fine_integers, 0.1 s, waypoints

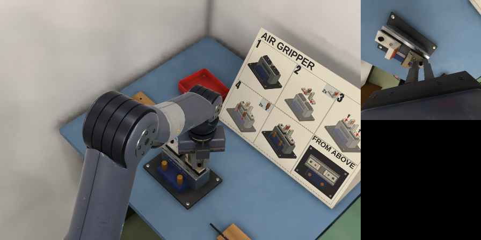R 523 19 902, -1 -1 -100, 63 -78 0, 16. Base. Camera -84 -328 1915, 53 35 -77, 56 -83 1
52296,1859,90186,29570,10422,-150,1584,0,0,0

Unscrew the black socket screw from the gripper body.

52221,1821,90175,29562,10677,-178,0,24,12,2
